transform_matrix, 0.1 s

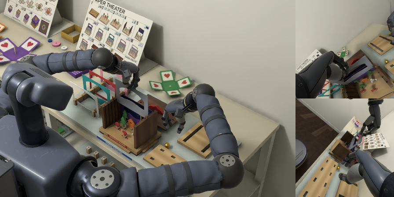R 528 -160 993, 0 0 -100, 13 99 0, 28, tips 15 25 125, 24 68 126, 6 68 125, -10 40 66, -22 39 59. L 573 63 1051, 9 2 -100, -98 17 -9, 0, tips 14 -41 124, 24 -53 125, 6 -52 125, -10 -43 56, -22 -42 51. Base. Camera -488 -757 2066, 64 45 -62, 57 -82 -1
right matrix: -0.992 0.126 0.004 0.528 0.126 0.992 -0.003 -0.160 -0.004 -0.002 -1.000 0.993; gripper: 0.028; thumb: 0.015 0.025 0.125; index: 0.024 0.068 0.126; middle: 0.006 0.068 0.125; ring: -0.010 0.040 0.066; little: -0.022 0.039 0.059
left matrix: -0.164 -0.982 0.092 0.573 -0.986 0.167 0.019 0.063 -0.034 -0.088 -0.996 1.051; gripper: 0.000; thumb: 0.014 -0.041 0.124; index: 0.024 -0.053 0.125; middle: 0.006 -0.052 0.125; ring: -0.010 -0.043 0.056; little: -0.022 -0.042 0.051
base: 0.000 0.000 0.000

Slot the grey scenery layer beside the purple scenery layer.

right little: -0.021 0.039 0.059
left matrix: -0.165 -0.981 0.098 0.572 -0.986 0.168 0.024 0.063 -0.040 -0.093 -0.995 1.025; thumb: 0.015 -0.056 0.118; index: 0.022 -0.047 0.122; middle: 0.005 -0.044 0.121; ring: -0.010 -0.042 0.056; little: -0.021 -0.042 0.051
